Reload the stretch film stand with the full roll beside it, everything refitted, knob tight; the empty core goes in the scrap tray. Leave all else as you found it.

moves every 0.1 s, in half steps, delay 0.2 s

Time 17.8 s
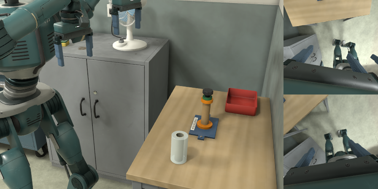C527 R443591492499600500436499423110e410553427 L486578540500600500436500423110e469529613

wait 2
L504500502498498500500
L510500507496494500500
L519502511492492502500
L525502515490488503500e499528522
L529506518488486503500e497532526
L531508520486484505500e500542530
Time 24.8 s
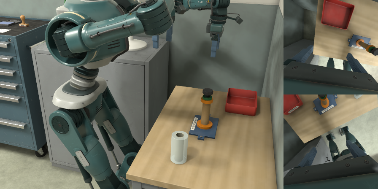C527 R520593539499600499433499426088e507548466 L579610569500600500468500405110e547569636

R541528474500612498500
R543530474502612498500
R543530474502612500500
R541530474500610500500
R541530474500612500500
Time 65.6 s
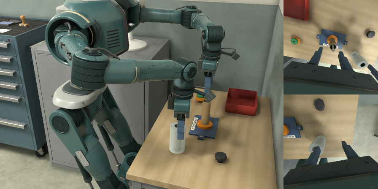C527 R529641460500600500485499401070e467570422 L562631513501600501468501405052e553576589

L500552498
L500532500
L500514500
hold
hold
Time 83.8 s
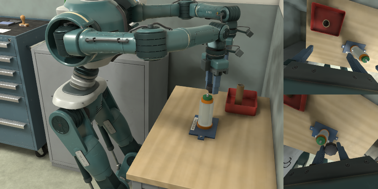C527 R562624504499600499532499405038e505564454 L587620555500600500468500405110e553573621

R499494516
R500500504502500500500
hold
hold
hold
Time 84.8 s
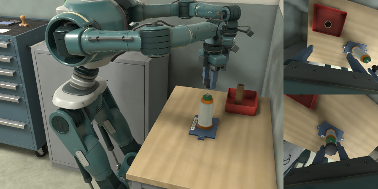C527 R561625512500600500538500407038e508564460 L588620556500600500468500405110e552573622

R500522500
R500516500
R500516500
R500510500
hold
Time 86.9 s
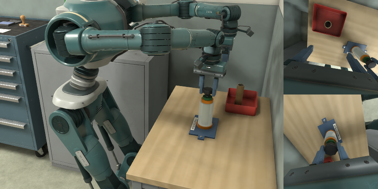C527 R561633512499600499419500558038e509563461 L588619556501600500468500405110e552573622

R506502504502624498500
R506502502500624498500e500482508
R506502502500624498500
R506502502502624498500
R506502500500624498500
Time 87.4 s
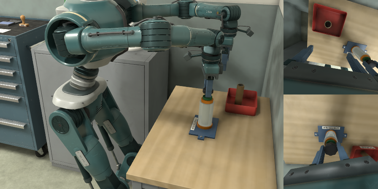C527 R561633512499600499517501599038e509560462 L588619556501600500468500405110e552573622

R506502500500624498500
R506502500502624498500e501482510
R506502500500622500500
R504502500500616498500
R504502500500576498500
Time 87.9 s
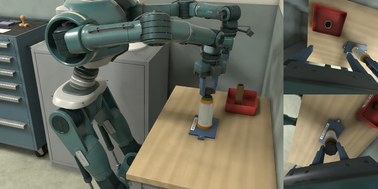C527 R561633512499600499596501528038e509556464 L588620556501600500468500405110e552573622

hold
hold
hold
R502502500500500498511
hold
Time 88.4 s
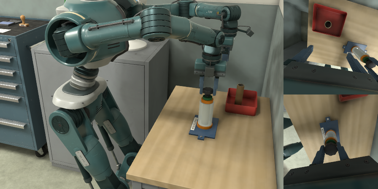C527 R561633512499600499596501473038e509554465 L588619556501600500468500405110e552573622

hold
hold
R500500500500474500500
R502500500500428500500
R502500500500394500500
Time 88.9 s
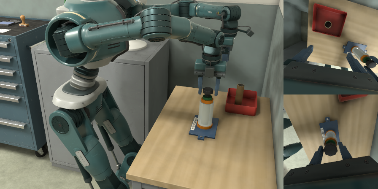C527 R561633512500600499597500474049e509554465 L588620556500600500468500405110e552573622

R500500498500384500500
R500500498500382500500
R500500500498382500500
R500500500498382500500
R500500502500380500500
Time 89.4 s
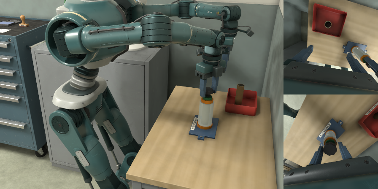C527 R562633512500600499569501572049e509558463 L588620556500600500468500405110e552573622

R500500500500382500500e500508496
R500500500500380500500
R500502500500382500500
R500502500500382500500
R500498498500382500500
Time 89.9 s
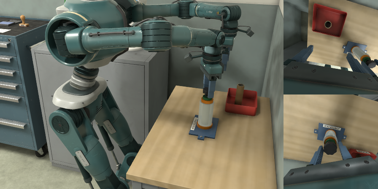C527 R561633512499600499479500598049e509561462 L588620556500600500468500405110e552573622

R500500500500382500500
R500500500500382500500
R500500500500382500500e500502500
R500500500500380500500
R500500500500382498500
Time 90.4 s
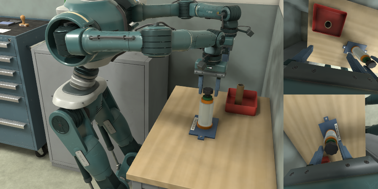C527 R562633512499600499404500528049e509564461 L588620556500600500468500405110e552573622

R500500500500384500500
R500500500500382500500
R500500500500380500500
R500500500500380500500
R500500500498382500500
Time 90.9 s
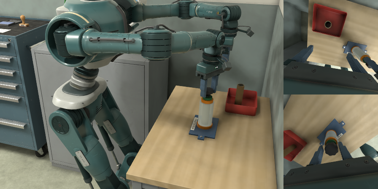C527 R562633512500600500430500428049e509566460 L588620556500600500468500405110e552573622

R500500500498382500500
R500500500500398500500e500500500
R500502500500424500500
R500500500500456500460
R500500500500482500460
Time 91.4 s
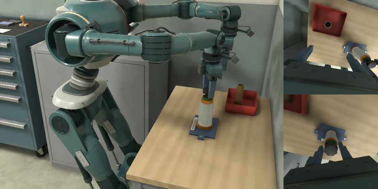C527 R562633512500600500528500404049e509568460 L588620556500600500468500405110e552573622

R500500500500496500460
R500500500500500500490
R500500500500526500490
R500500500500574500490
R500500500500610500500
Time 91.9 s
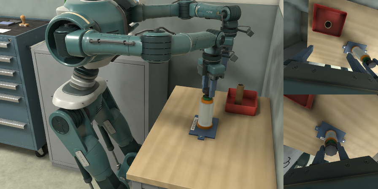C527 R562633512500600500529500404038e509568460 L588620556500600500468500405110e552573622

R500500500500622500500
R500500500500622500500
R500500502500624500500e500486504
R500500502502622500500
R500500504502622500500
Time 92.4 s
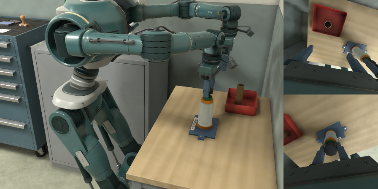C527 R561633512500600499439499421038e509567460 L588620556500600500468500405110e552573622

R500500504500624500500
R502500504500624500500
R502500504502624498500
R504500506502624498500
R504500506502622500500
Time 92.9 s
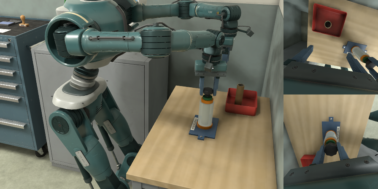C527 R561633511499600499405500531038e509564460 L588619556501600500468500405110e552573622

R506500504502624498500e500482506
R506500504500624498500
R506500504500624498500
R508500504502624498500
R508500502500624498500
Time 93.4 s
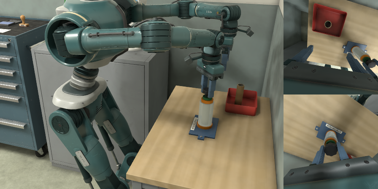C527 R561633512499600499475501597038e509561461 L588619556501600500468500405110e552573622

R508500502500624498500
R508500500500624498500
R508500500500624498500
R506500500500624498500
R506500498500624498500e499476510
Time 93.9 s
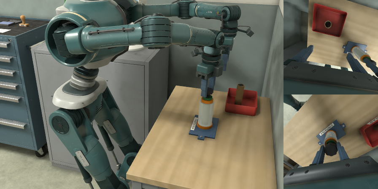C527 R561633512499600500576501565038e509559463 L588620556501600500468500405110e552573622

R506500498500622498500
R504500498500596498500
R504500498500550498500
hold
hold
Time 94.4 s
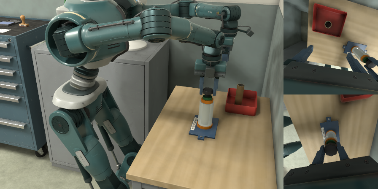C527 R561634512499600500596501473038e509554465 L588620556500600500468500405110e552573622

hold
R502500498500498498511
hold
hold
R500500500498500500500
R500500500498474500500
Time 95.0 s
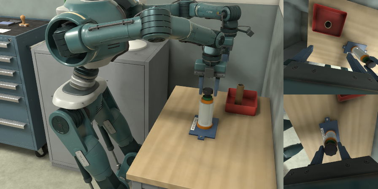C527 R561634512500600500596500470049e508554465 L588620556500600500468500405110e552573622

R500500500500428500500
R500500500500394500500
R500500500500382500500
R500500500500382500500
R500502500500382500500
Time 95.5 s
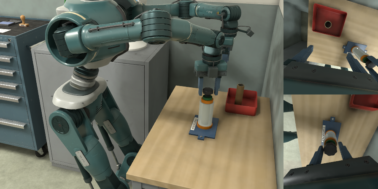C527 R561634512500600500599500514049e509556464 L588620556500600500468500405110e552573622

R500500500498382500500
R500500500498380500500
R502500500500380500500
R500500500500380500500
R500500498500380500500e500508496
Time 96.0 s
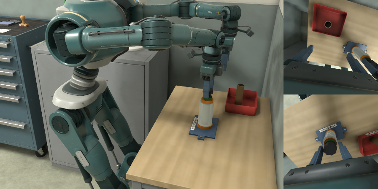C527 R561633512499600499534501594049e509560462 L588620556500600500468500405110e552573622

R500500500500382500500
R500500500500382500500
R500502500500382500500
R500500500500380500500
R500500500500382500500
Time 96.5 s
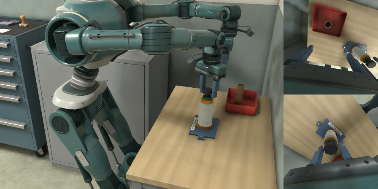C527 R562634512499600499433500574049e509563461 L588620556500600500468500405110e552573622

R500500500500382500500e500500500
R500500500500380500500
R500500500500380500500
R500500500500382500500
R500500500500380500500
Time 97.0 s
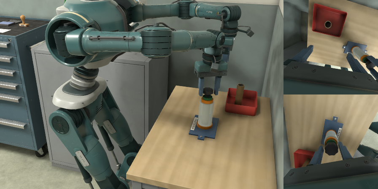C527 R562633512500600499403500475049e509565461 L588620556500600500468500405110e552573622

R500500500500382500500
R500500500500380500500
R500500500500382500500
R500500500500396498500
R500500500498424498500
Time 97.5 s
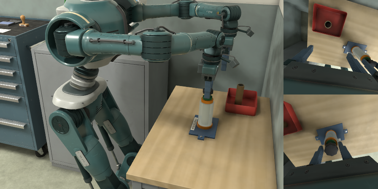C527 R561634512499600500477500403049e509568460 L588620556500600500468500405110e552573622

R500500500498456500460
R500500500500480500460
R500500500500496500460
R500500500500500500490
R500500500500528500490
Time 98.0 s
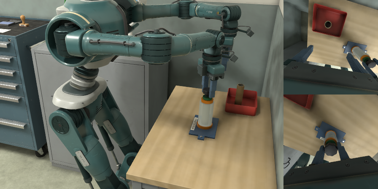C527 R562633512500600499536499407039e509569460 L588620556500600500468500405110e552573622

R500500500500574500490e500490502
R500500500502610500500
R500500500502622500500
R500500500502622500500
R500500502502624500500
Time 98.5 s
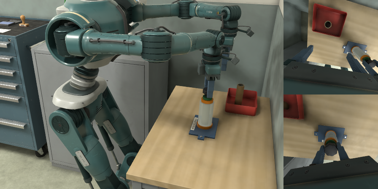C527 R562634512500600499490499400038e509568460 L588620556500600500468500405110e552573622

R500500502502624500500
R500500504502622500500e500486504
R500500504502622500500
R502500504502622498500
R502500506502624498500
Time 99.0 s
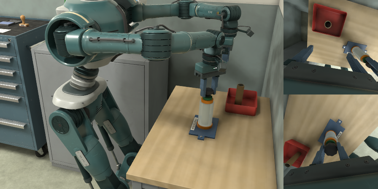C527 R561634511499600499406499466038e509566460 L588620556500600500468500405110e552573622

R504500506502624498500
R504500506502622498500
R506500504500624498500
R506500504500624498500
R506500504500622496500e500484506
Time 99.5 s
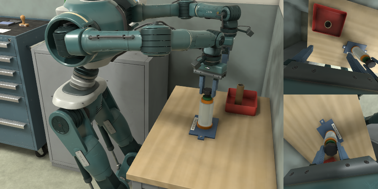C527 R561634512499600499427500569038e509564461 L588619556501600500468500405110e552573622

R508500504500624496500
R508500502500624498500
R508500502500624498500
R508500500500624498500
R508502500500624498500e501480510
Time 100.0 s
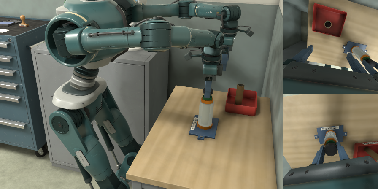C527 R561634512499600500530500595038e509561462 L588619556501600500468500405110e552573622

R506502500500624498500
R506502498500622500500
R506502498500622500500
R504502498500598500500
R504500498500552500500
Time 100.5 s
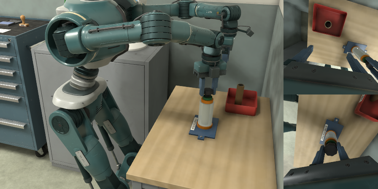C527 R561634512499600500599501514038e509556464 L588620556501600500468500405110e552573622

hold
hold
R502500498498498500511
hold
R502500498500500500500
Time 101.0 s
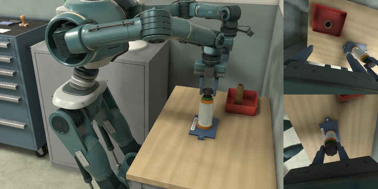C527 R561634512500600500595500470038e509555465 L588620556500600500468500405110e552573622

hold
R500502500500492500500
R500502500500450500500
R500500500500408500500
R500500500500386500500
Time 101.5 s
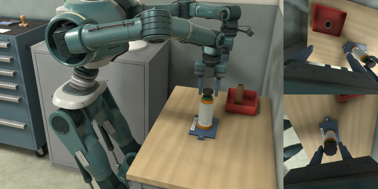C527 R561634512500600500596500472049e509555465 L588620556500600500468500405110e552573622

R500500500498382500500
R500500500498382500500
R500500500500382500500
R500500500500382500500
R500500498500382500500e500508496
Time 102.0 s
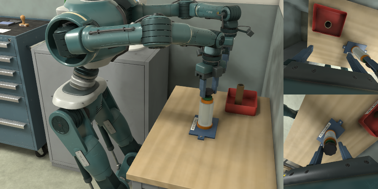C527 R562634512500600499578501563049e509559463 L588620556500600500468500405110e552573622

R500500500500382500500
R500500500500380500500
R500500500500382500500
R500500500500382500500
R500502500500380498500
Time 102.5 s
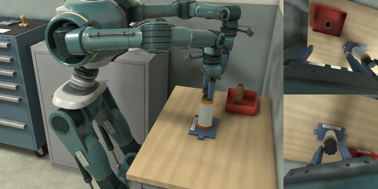C527 R562634512499600499480500598049e509562462 L588620556500600500468500405110e552573622

R500500500500380498500
R500500500500382500500e502502502
R500500500498382500500
R500500500498382500500
R500500500500382500500
